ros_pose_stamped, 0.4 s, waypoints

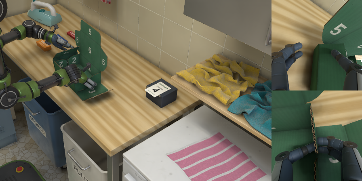R 559 -129 15, 66 -5 -75, -7 -100 0, 0, tips 0 -7 129, 12 7 130, -12 8 131. L 586 150 103, 70 -37 -61, -5 -88 47, 71, tips 0 45 145, 12 -44 147, -12 -43 146. Base. Camera -244 -1383 1102, 53 60 -60, 76 -64 3
right_pose: {position: {x: 0.5595, y: -0.1287, z: 0.0150}, orientation: {x: 0.934, y: -0.035, z: 0.355, w: 0.011}}
right_gripper: {position: 0.0000}
right_thumb: {thumb_x: 0.0000, thumb_y: -0.0074, thumb_z: 0.1289}
right_index: {index_x: 0.0115, index_y: 0.0075, index_z: 0.1303}
right_middle: {middle_x: -0.0115, middle_y: 0.0082, middle_z: 0.1305}
left_pose: {position: {x: 0.5858, y: 0.1500, z: 0.1034}, orientation: {x: 0.896, y: 0.067, z: 0.372, w: 0.234}}
left_gripper: {position: 0.0714}
left_thumb: {thumb_x: 0.0000, thumb_y: 0.0451, thumb_z: 0.1454}
left_index: {index_x: 0.0115, index_y: -0.0435, index_z: 0.1467}
left_middle: {middle_x: -0.0115, middle_y: -0.0432, middle_z: 0.1464}
base: {forward: 0.0000, left: 0.0000, turn_left: 0.000}

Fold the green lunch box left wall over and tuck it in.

right_pose: {position: {x: 0.5583, y: -0.1290, z: 0.0096}, orientation: {x: 0.934, y: -0.035, z: 0.357, w: 0.012}}
right_thumb: {thumb_x: 0.0000, thumb_y: -0.0020, thumb_z: 0.1254}
right_index: {index_x: 0.0115, index_y: 0.0035, index_z: 0.1288}
right_middle: {middle_x: -0.0115, middle_y: 0.0014, middle_z: 0.1258}
left_pose: {position: {x: 0.5830, y: 0.1021, z: 0.0823}, orientation: {x: 0.861, y: 0.117, z: 0.353, w: 0.346}}
left_gripper: {position: 0.0650}
left_thumb: {thumb_x: 0.0000, thumb_y: 0.0400, thumb_z: 0.1455}
left_index: {index_x: 0.0115, index_y: -0.0398, index_z: 0.1467}
left_middle: {middle_x: -0.0115, middle_y: -0.0389, middle_z: 0.1465}
base: {forward: 0.0002, left: 0.0001, turn_left: 0.000}
